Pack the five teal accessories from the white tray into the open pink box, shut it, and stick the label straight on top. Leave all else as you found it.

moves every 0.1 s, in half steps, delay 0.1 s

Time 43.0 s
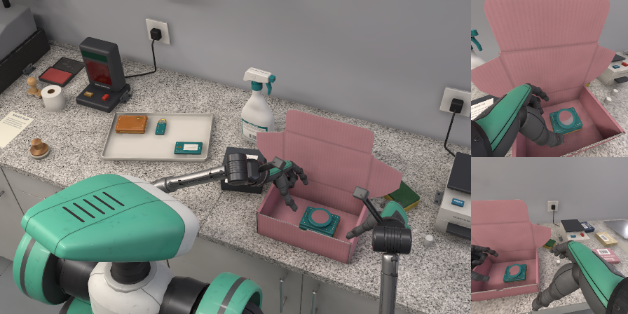C546 R562764455464582544576499565096t515488623i521606624m504606625r487607622l472604602e548787360 L523787497553582478462499407052t515499625i515408625m506457574r490459566l479461559e413785494

L405496557499492502500
L408500560500492500500
L411502562500492500500e416506510
L414502566499492502500e418500507
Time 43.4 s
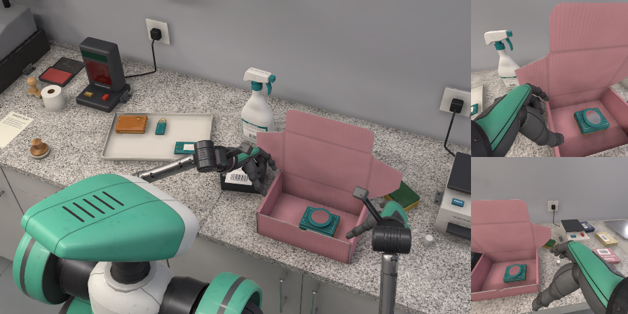C546 R561764455464582544576499565096t515488623i521606624m504606625r487607622l472604602e548787360 L504786509554582481468499405052t515499625i515408625m506457574r490459566l479461559e396788498

L415502568499492502500e422498502
L418502570500492500500
L421504574500492500500
L424502577500492500500
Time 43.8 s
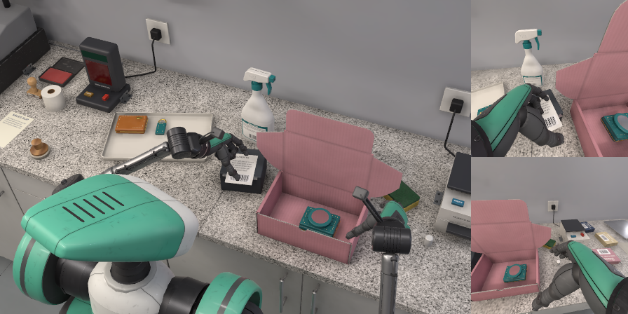C546 R561764455464582544576499565096t515488623i521606624m504606625r487607622l472604602e548787360 L486787524555582484474499403052t515499625i515408625m506457574r490459566l479461559e379788499

L427502579499492502500
L429504580499492502500
L431506581500492500500
L430510583500490500500e459488492
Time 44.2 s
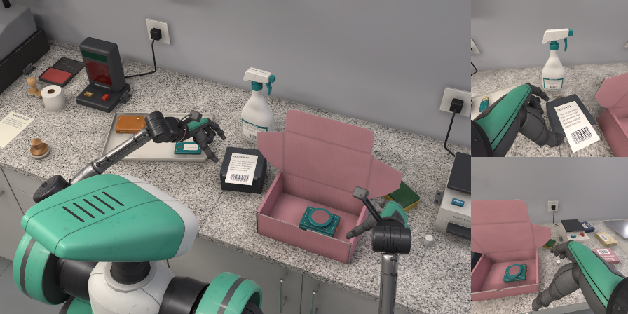C546 R561764455464582544576499565096t515488623i521606624m504606625r487607622l472604602e548787360 L471788542556582487480498402052t515499625i515408625m506457574r490459566l479461559e368787497

L431514581500490500500
L431522577500490500500
L430534574500490500500
L431542568500492500500
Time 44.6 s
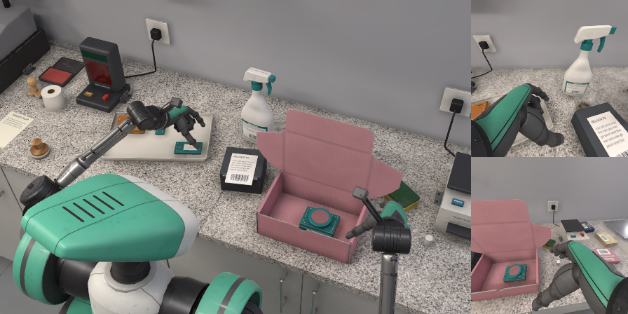C546 R561764455464582544576499565096t515488623i521606624m504606625r487607622l472604602e548787360 L456792559557582490486498401052t515499625i515407625m506457574r490459566l479461559e360785495

L435548559502492501500
L446544546502492501500
L461536532
L477522518500496500500
